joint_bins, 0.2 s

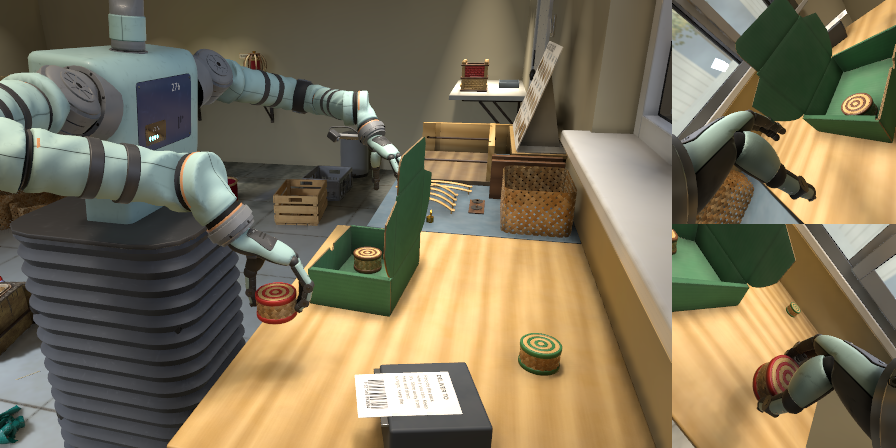R joints 48 92 -58 129 63 -56 75, 437 -304 913, 0 0 -100, 99 16 0, 52, tips 14 6 105, 17 70 105, 3 71 106. L joints 44 69 -41 116 75 -55 36, 507 203 935, 14 -10 -98, -80 58 -18, 76, tips 13 5 104, 18 -84 105, 3 -83 105. Torso joints 246. Base. Camera 702 -930 1279, -25 90 -35, 96 26 -2

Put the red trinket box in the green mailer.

135 113 128 128 130 108 139 117 128 128 128 128 128 128 128 128 128 128 128 128 127 128 128 127 239 128 128 128 128 128 128 128 128 128 128 128 128 128
